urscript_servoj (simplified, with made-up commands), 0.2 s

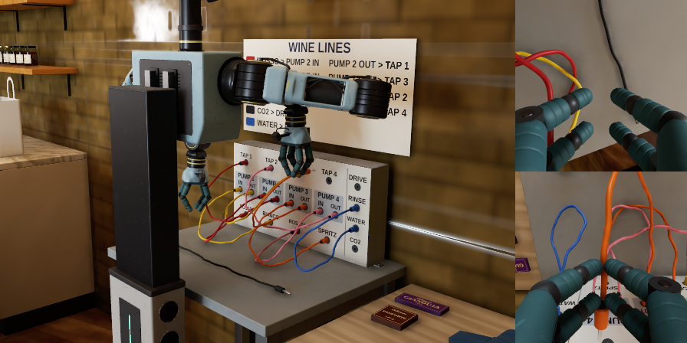R joints 80 51 -91 136 77 -89 -6, 326 -131 301, 4 0 -100, -2 100 0, 0, tips 19 -6 132, 19 10 132, -19 11 132, -19 -8 131. L joints 49 72 -101 136 46 -70 51, 225 236 137, -7 3 -100, -92 38 8, 15, tips 19 16 131, 19 -16 131, -19 -15 131, -19 16 131. Torso joints 933. Base. Camera -906 -1302 663, 66 72 -21, 74 -68 1
right: servoj([1.3877, 0.8914, -1.5827, 2.3713, 1.3430, -1.5451, -0.1052])
right: rq_move(254)
right: set_thumb([0.019, -0.006, 0.132])
right: set_index([0.019, 0.010, 0.132])
right: set_middle([-0.019, 0.011, 0.132])
right: set_ring([-0.019, -0.008, 0.131])
left: servoj([0.8535, 1.2516, -1.7630, 2.3659, 0.8032, -1.2266, 0.8967])
left: rq_move(220)
left: set_thumb([0.019, 0.016, 0.131])
left: set_index([0.019, -0.016, 0.131])
left: set_middle([-0.019, -0.015, 0.131])
left: set_ring([-0.019, 0.016, 0.131])
set_torso([0.933])
set_base([0.000, 0.000, 0.0000])

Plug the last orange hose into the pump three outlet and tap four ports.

right: servoj([1.3722, 0.8344, -1.5930, 2.2920, 1.3182, -1.5227, -0.1412])
right: rq_move(255)
right: set_thumb([0.019, 0.002, 0.129])
right: set_index([0.019, -0.001, 0.128])
right: set_middle([-0.019, 0.002, 0.128])
right: set_ring([-0.019, -0.001, 0.128])
left: servoj([0.7463, 1.4165, -1.8060, 2.3103, 0.6784, -0.9955, 0.9935])
